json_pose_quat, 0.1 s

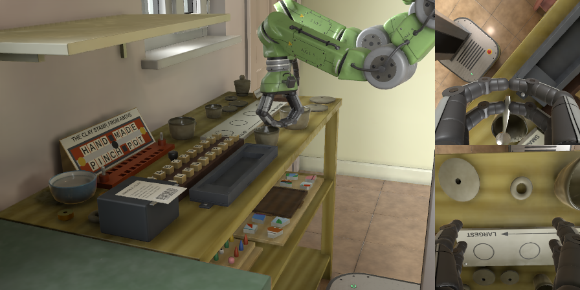R 423 -249 100, 0 0 -100, 0 100 0, 126, tips 18 -74 147, 18 74 147, -18 74 147, -18 -74 147. L 316 162 78, -9 11 -99, 78 63 -1, 0, tips 18 7 130, 18 -6 130, -18 -10 130, -18 10 130. Base. Camera -60 1404 453, 39 -87 -31, -91 -40 -3
{"right": {"position": [0.423, -0.249, 0.100], "rotation": [0.002, 0.000, 1.000, 0.000], "gripper": 0.126, "thumb": [0.018, -0.074, 0.147], "index": [0.018, 0.074, 0.147], "middle": [-0.018, 0.074, 0.147], "ring": [-0.018, -0.074, 0.147]}, "left": {"position": [0.316, 0.162, 0.078], "rotation": [0.066, -0.431, -0.900, -0.028], "gripper": 0.000, "thumb": [0.018, 0.007, 0.130], "index": [0.018, -0.006, 0.130], "middle": [-0.018, -0.010, 0.130], "ring": [-0.018, 0.010, 0.130]}, "base": [0.000, 0.000, 0.000]}

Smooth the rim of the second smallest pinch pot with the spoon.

{"right": {"position": [0.423, -0.248, 0.100]}, "left": {"position": [0.330, 0.171, 0.078], "rotation": [0.064, -0.431, -0.899, -0.028], "thumb": [0.018, 0.007, 0.129], "index": [0.018, -0.005, 0.129], "middle": [-0.018, -0.008, 0.129], "ring": [-0.018, 0.007, 0.129]}}
